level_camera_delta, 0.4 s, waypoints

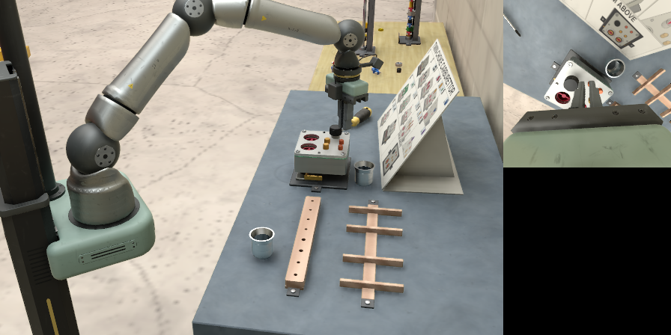R 212 609 1373, 0 100 0, 51 0 -86, 8. Base. Camera 746, -2 47 88, 100 4 0

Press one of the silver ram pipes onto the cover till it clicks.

R533537450500445500501 B500500500
